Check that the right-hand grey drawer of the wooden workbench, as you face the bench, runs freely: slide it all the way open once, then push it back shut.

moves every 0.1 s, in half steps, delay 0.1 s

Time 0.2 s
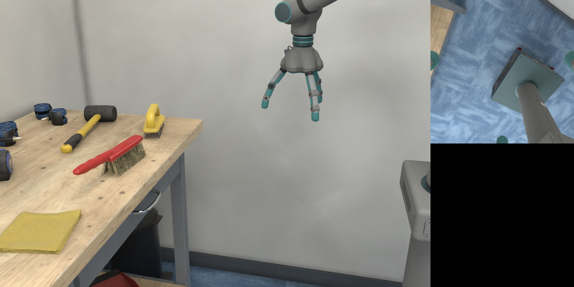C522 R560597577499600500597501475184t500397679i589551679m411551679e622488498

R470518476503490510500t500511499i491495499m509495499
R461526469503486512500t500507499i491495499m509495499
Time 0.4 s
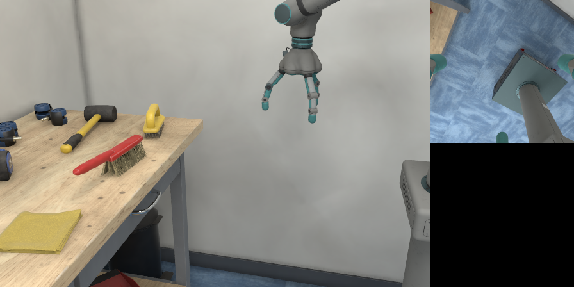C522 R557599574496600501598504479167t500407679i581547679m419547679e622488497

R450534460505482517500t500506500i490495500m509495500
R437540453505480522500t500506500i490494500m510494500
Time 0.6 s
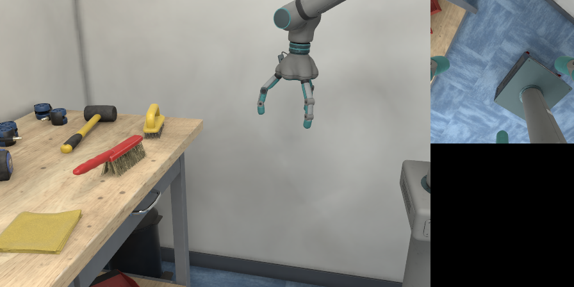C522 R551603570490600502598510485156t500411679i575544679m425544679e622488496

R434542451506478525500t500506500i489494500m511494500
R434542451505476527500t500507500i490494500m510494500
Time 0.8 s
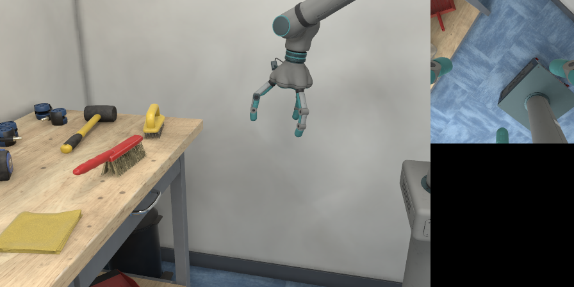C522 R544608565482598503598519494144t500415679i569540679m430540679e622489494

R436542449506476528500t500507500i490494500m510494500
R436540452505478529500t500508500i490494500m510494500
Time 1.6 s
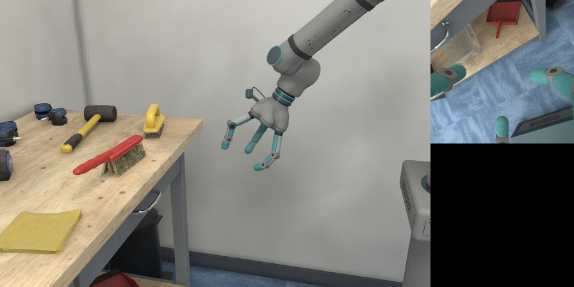C522 R515625545444583500579554528094t500436679i546526679m454526679e615493496

R450530466508484529500t500512500i496498500m504498500e491542511
R454528469508484529500t500512500i497498500m503498500
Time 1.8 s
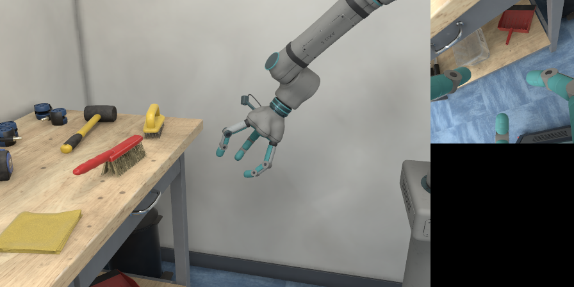C522 R510628541436577499572560534082t500443679i541524679m458524679e613498497

R455526470508484529500t500501500i498499500m502499500
R454526469509484530500t500507498i487493496m513492496
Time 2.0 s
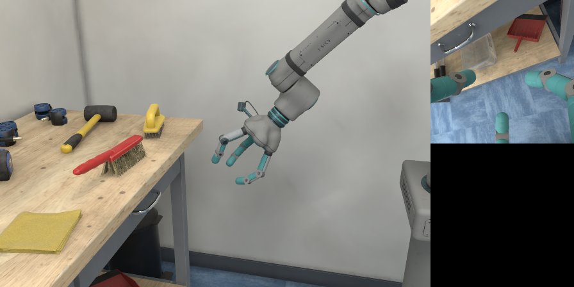C522 R504631537429570497564566540077t500449679i541523679m459523679e612503499

R452526470511484531500t500505500i499500500m501500500
R454524474511484531500t500512497i489493496m511494496
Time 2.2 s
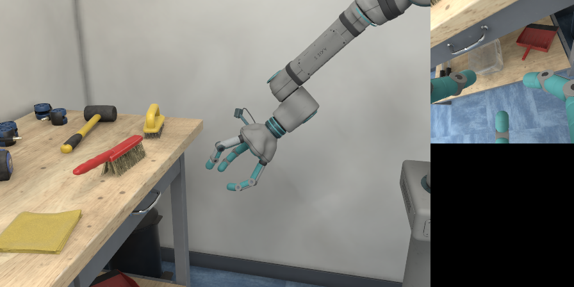C522 R499634533422563496554570547065t500452678i534520677m466520677e611509500

R456522475514484531500t500502501i506503502m494504502
R460522476515486532500e484560518
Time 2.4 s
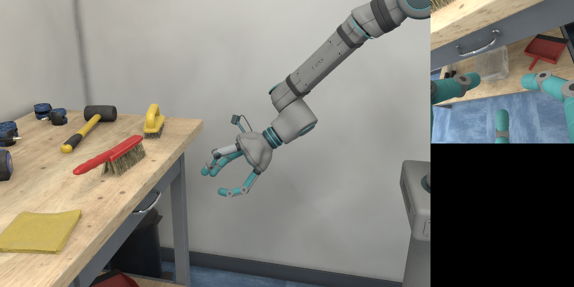C522 R494637530416554494543573553059t500457677i533519676m467519676e610516502

R463522479515488532500
R464518482516488531500
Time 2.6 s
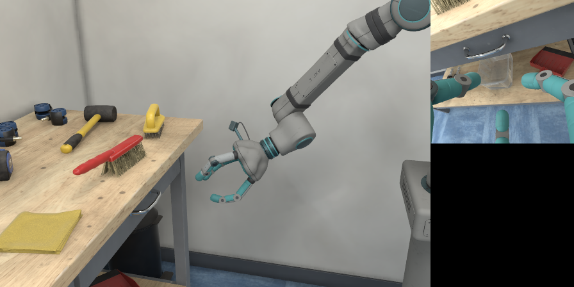C522 R489639528411545493533574559071t500454679i539522679m461523679e607522504

R465516483519488530500
R471516485519488530500
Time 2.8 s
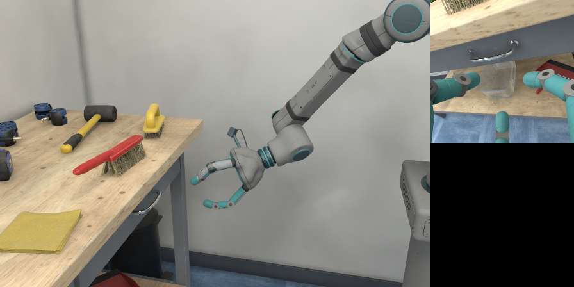C522 R485640526407536492522572566072t500454679i539523679m460523679e605528505

R474514487521488529500e471554523
R475510490521488529500e463548527
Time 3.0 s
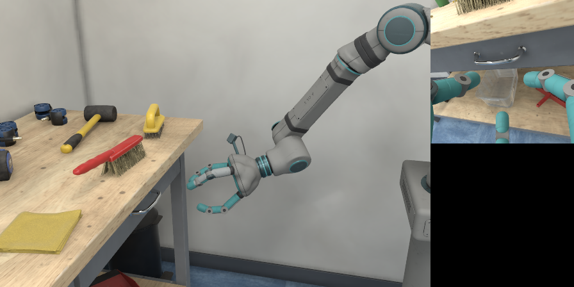C522 R482642524404527490512568572072t500454679i540523679m460523679e602534507

R475508493520488526500e465546526
R481508495518490522500e475542519
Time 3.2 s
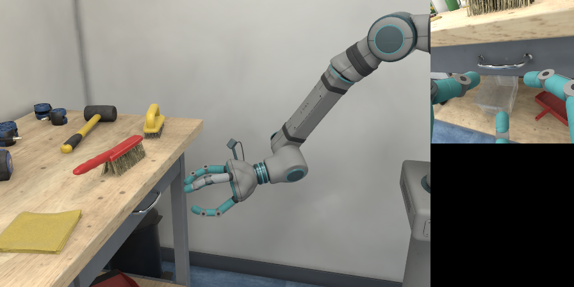C522 R479643523403519487502563578072t500454679i540523679m460523679e598539510

R487504497515492520500
R491502498512494514500
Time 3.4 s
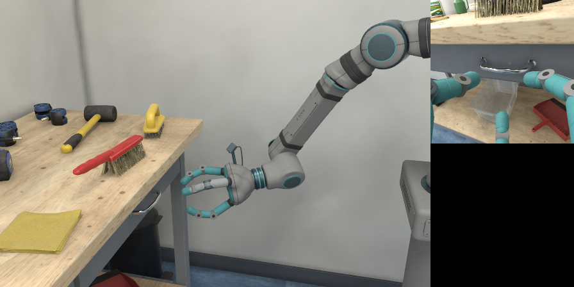C522 R478643523402513485495558581072t500454679i540523679m460523679e597543512

R494502498510496510500
R494500498507496508500
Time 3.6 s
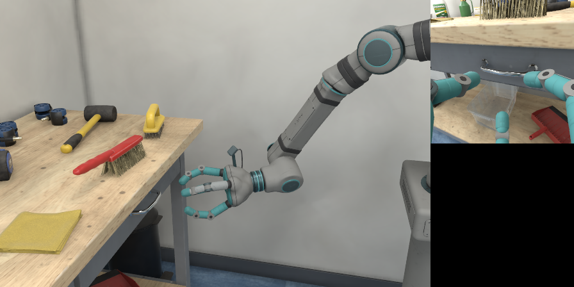C522 R477643522402510484491554583072t500454679i540523679m460523679e596545512

hold
hold
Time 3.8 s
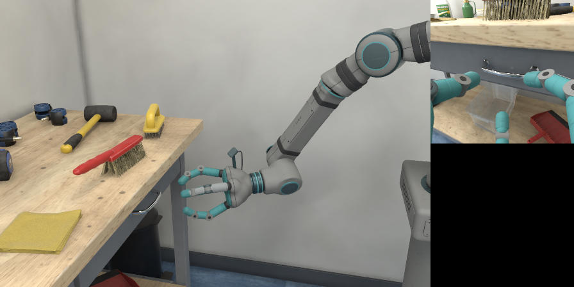C522 R476643522402508483490553584072t500454679i540523679m460523679e595546513

R500502500502500501500
hold
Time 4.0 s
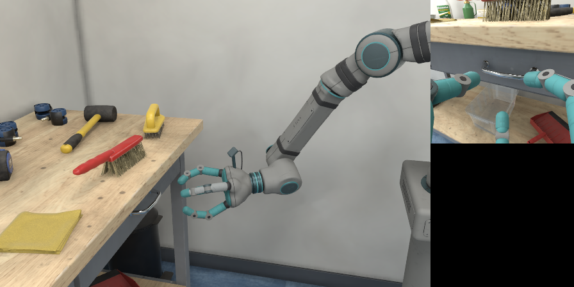C522 R476643522402508483489553584072t500454679i540523679m460523679e595546513

hold
R487500497t500505500i496498500m504497500
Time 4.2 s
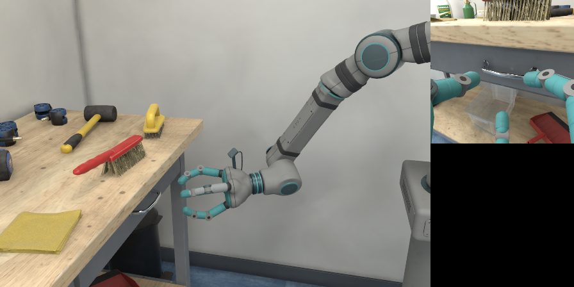C522 R476643522402508483489553584072t500454679i540523679m460523679e595547513

R469502494
R456504491t500505500i496498500m504497500
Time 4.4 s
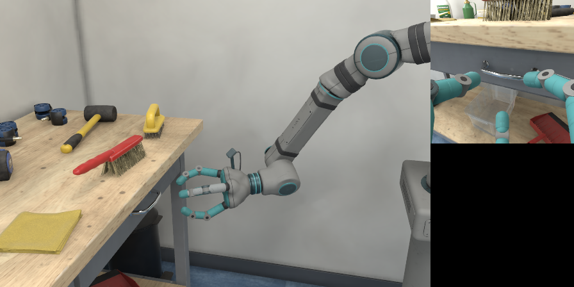C522 R473643521402508482489553584066t500457679i537522679m462522679e594548513

R450504489t500505500i496497500m505498500
R446502488t500505500i496497500m505498500
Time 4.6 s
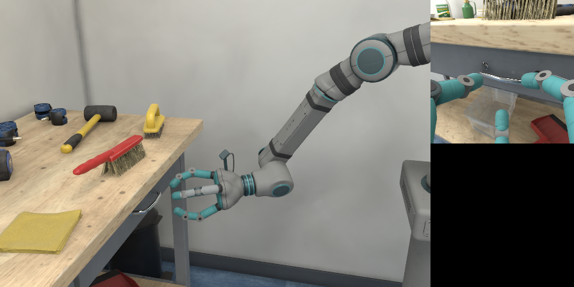C522 R468644520402508482489553584062t500460679i535520679m464520679e591550512

R446504488t500505500i496497500m505498500
R452504490t500505500i496498500m504497500
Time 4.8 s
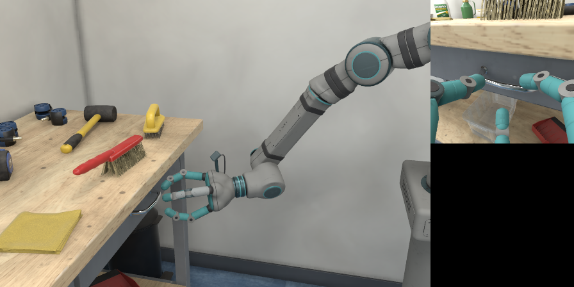C522 R461644519402508482489553584055t500463679i533519679m468519679e588552512

R462504493t500505500i495498500m504497500
R472502496t500505500i495498500m504497500
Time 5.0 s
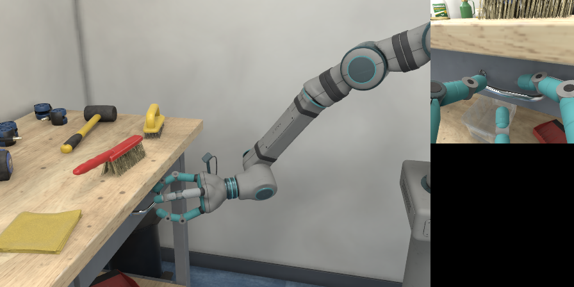C522 R457645518402508482489553584050t500466679i531517679m470517679e586554511

R481500498t500505500i496498500m504497500
R488500499t500505500i496497500m505497500
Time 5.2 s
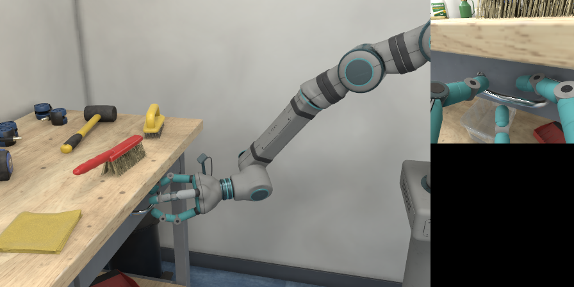C522 R455645518402508482489553584044t500469679i528516679m472516679e585555511

R493498499t500505500i496497500m505498500
R497500498t500505500i496497500m505498500
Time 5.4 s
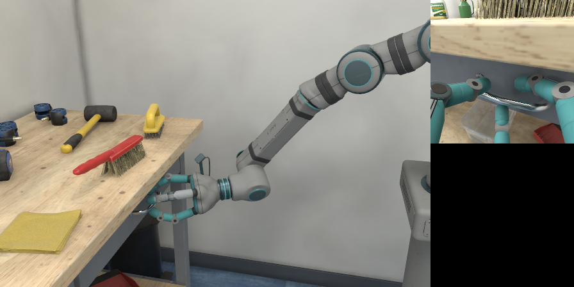C522 R454645518402508483489553584038t500472679i526515679m475514679e584555511

Rt500505500i495498500m505497500
Rt500505500i495498500m505497500
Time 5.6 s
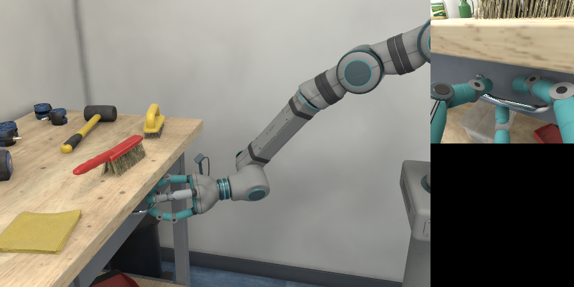C522 R454645517402508483489553584032t500475679i523513679m478513679e584555511

R502500501t500505500i495498500m505497500
Rt500505500i495497500m505497500
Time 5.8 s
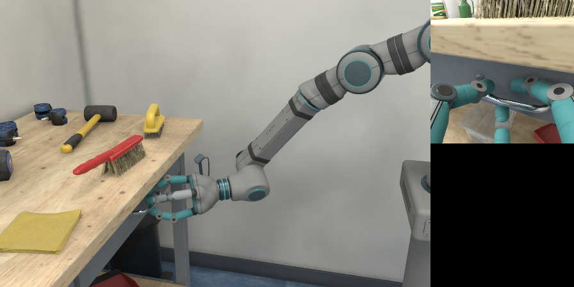C522 R454645518402508483489553584026t500478679i520512679m481511679e584555511

Rt500505500i495497500m505497500
Rt500505500i495497500m505497500
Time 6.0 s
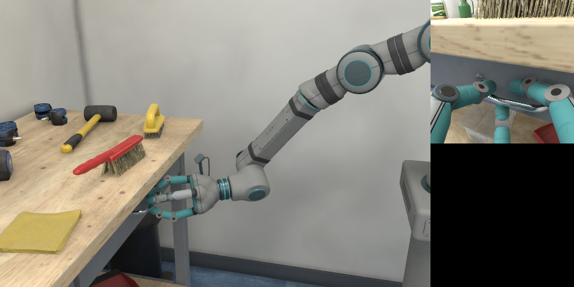C522 R454645518402508483489553584020t500481679i518511679m483510679e584555511

Rt500505500i495497500m505497500
Rt500506500i495497500m505497500
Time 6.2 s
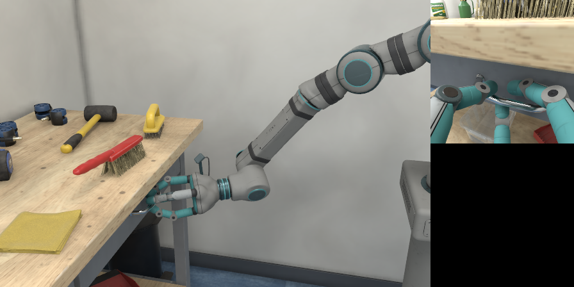C522 R454645518402508483489553584014t500483680i515509679m486508679e584555511

Rt500507499i495497499m505497499
Rt500508499i495497500m501499499
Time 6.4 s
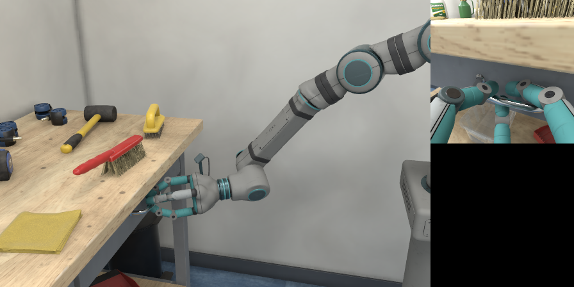C522 R454645518402508483489553584010t500484680i512507679m487507680e584555511

Rt500508499i495497500
Rt500509498i496497500
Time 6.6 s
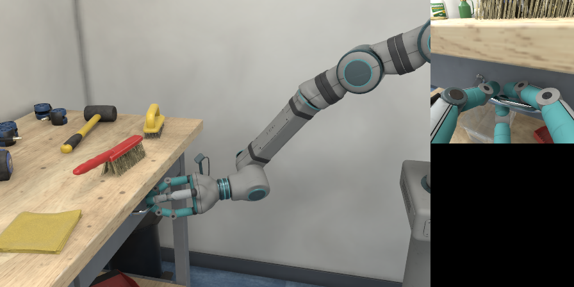C522 R454645518402508483489553584007t500487681i509506679m487508680e584555511

Rt500506497i497498498m504497498
Rt500515491i485491489m518489489
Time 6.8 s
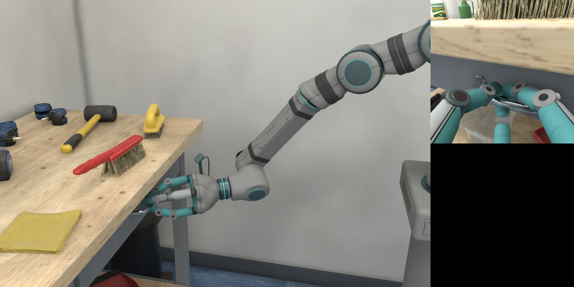C522 R454645518402507483489553584004t500489681i507505679m487508680e584555511

Rt500524483i475485478m529483478
Rt500529479i470482472m535480470
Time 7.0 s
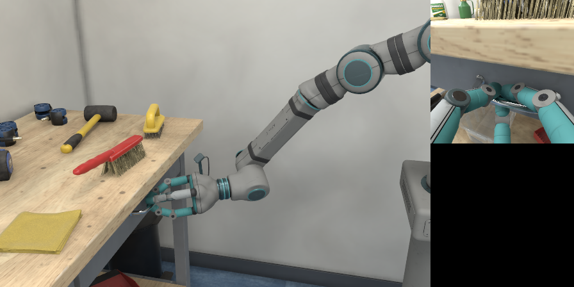C522 R453645517402507483489553584000t500490679i504504677m490507679e584555511

Rm532480472
Ri474482475
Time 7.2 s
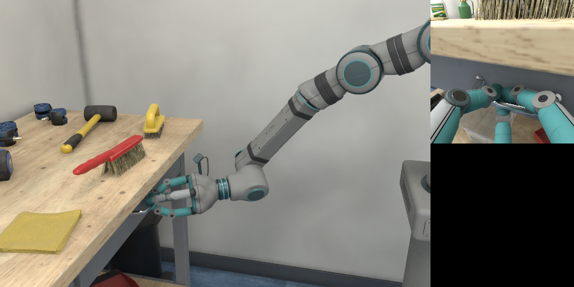C522 R453645517402507483489553584000t500492678i502505675m493506677e584555511

Rt500526482
R510502500
R516502500
R522504497
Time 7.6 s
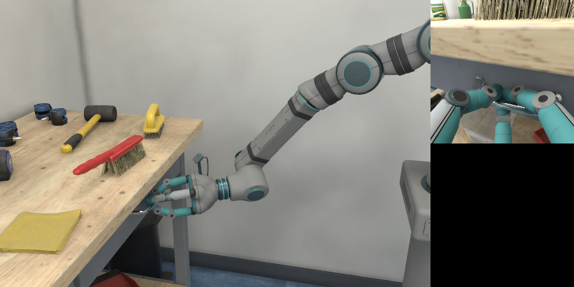C522 R453645517402507483489553584000t500492678i502505675m492507677e584555511

R532504495
R549504490
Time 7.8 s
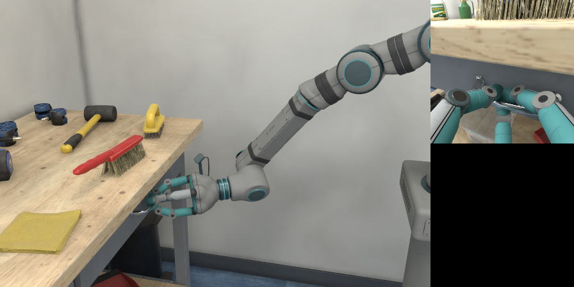C522 R454645517402507483489553584000t500492678i502505676m493507678e585554511

R561504487
R574504484499498494500
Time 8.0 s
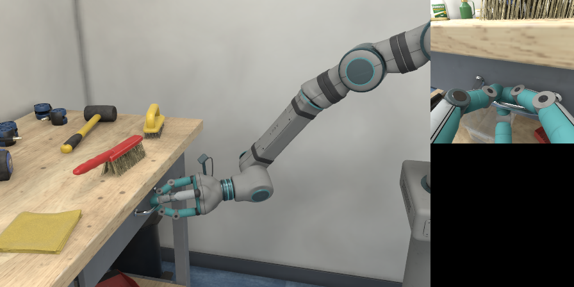C522 R459645516402507483489553584000t500492678i502505676m492506678e587552510

R584502480497498490500
R594502477497500488500
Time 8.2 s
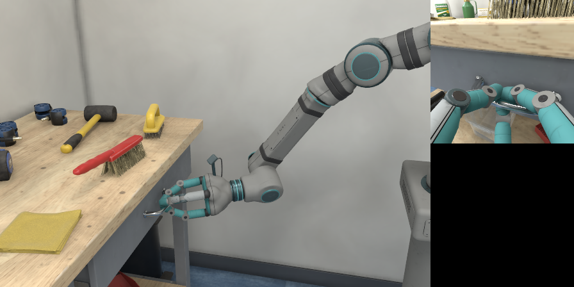C522 R467645514402509482490554584000t500492678i502505676m492506678e591547509

R595502476496500482500
R595502476495498478500
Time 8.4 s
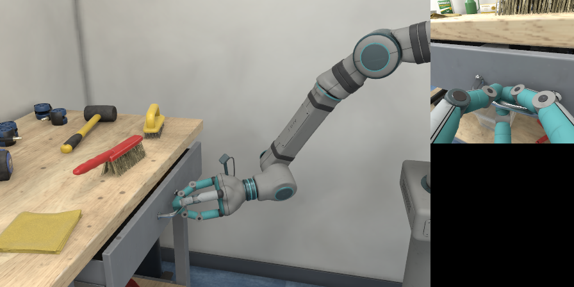C522 R477645511403514483493555583000t500492678i503504676m492506678e596541507

R597502474493498477500
R599502474493500474500
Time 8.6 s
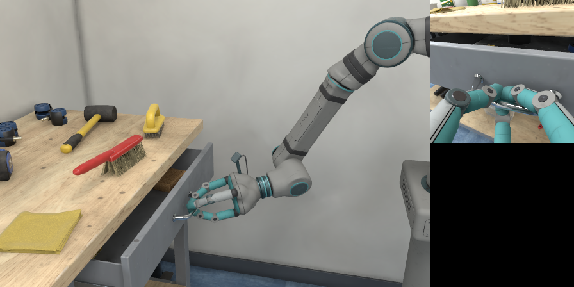C522 R487645509404522482498558582000t500492678i503504676m492505678e602534505

R601500472494500469500
R601500472492498468500
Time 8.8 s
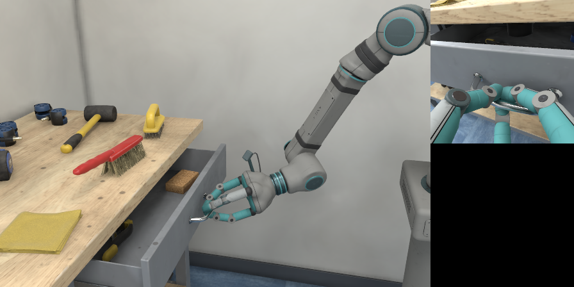C522 R497645506407531482504560580000t500492678i503504676m492505678e608526502

R599500474492498468500
R598500473492498468500
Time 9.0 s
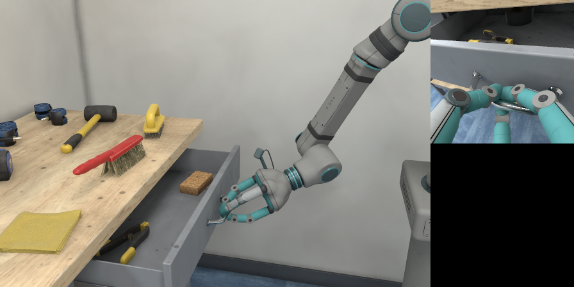C522 R508646503411541480511561578000t500492678i503504676m491505678e614519499

R596500471494498469500
R595500473492498471500
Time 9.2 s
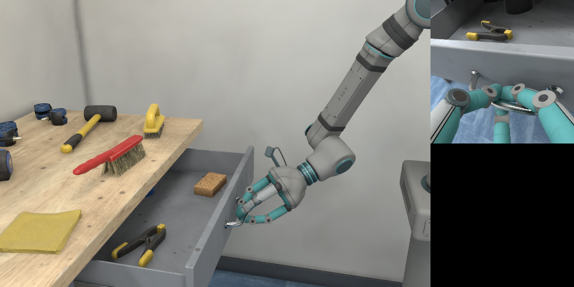C522 R519646500416551479518562576000t500492678i504504676m491505678e619512496

R588500475493500474500
R579500478493500479500
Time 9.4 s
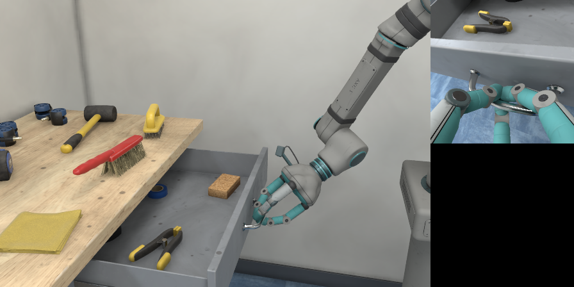C522 R530646497422558477525562575000t500492678i504504676m491504678e624507493

R569500480497498485500
R558500482497498488500
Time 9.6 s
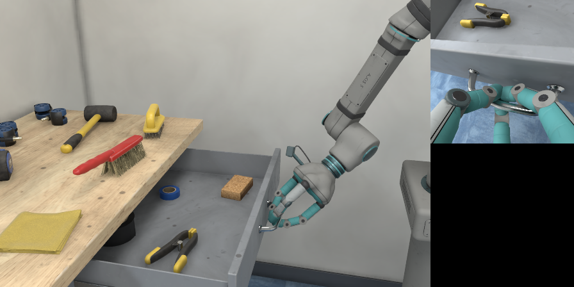C522 R538647495426563476529562573000t500492678i504504676m491504678e627504491

R547500486497498490500
R536500490498498493500
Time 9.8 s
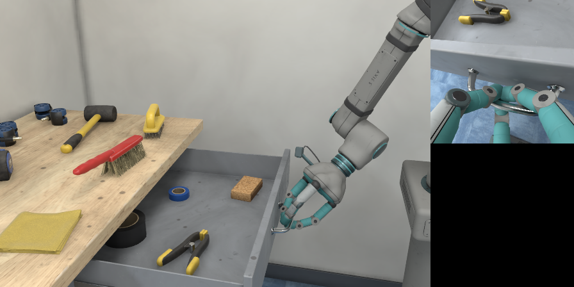C522 R544647493429566475531561573000t500492678i504504676m491504678e630503489

R527500491
R518500494500500497500
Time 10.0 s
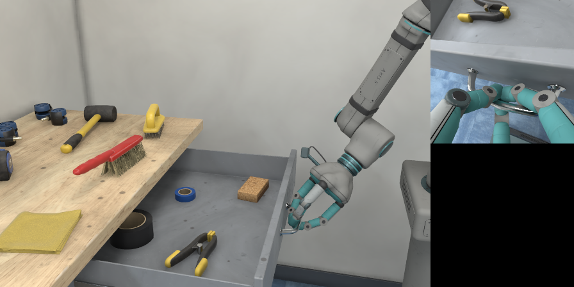C522 R548647493430567475532561573000t500492678i504504676m491504678e631502488

hold
hold
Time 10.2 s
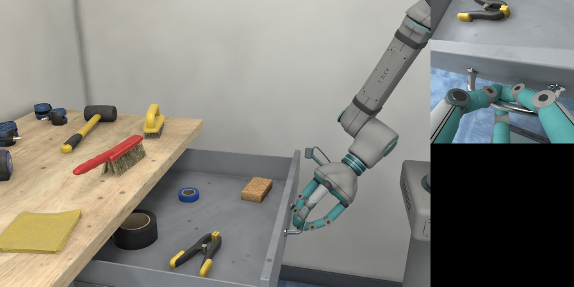C522 R550647492431568475533561573000t500492678i504504676m491504678e632501488

hold
R501498498
R505498497
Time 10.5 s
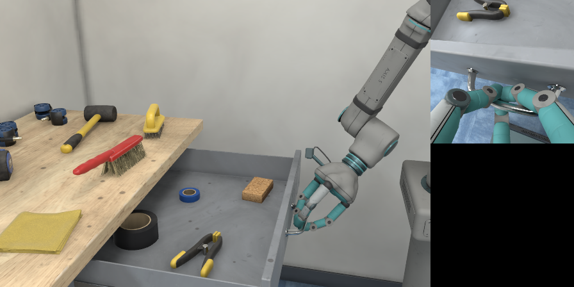C522 R550647492431568475533561573000t500492678i504504676m491504678e632501488

R508500496
R511498496
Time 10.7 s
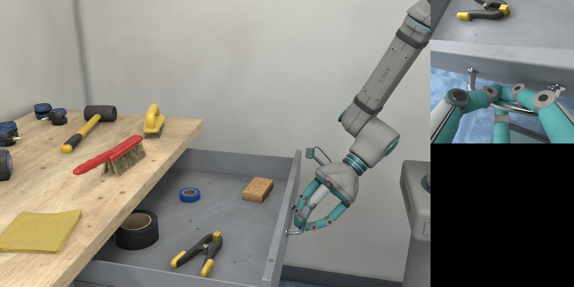C522 R550647492431568475533560573000t500492678i504504676m491504678e632501487

R511498496
R511500496
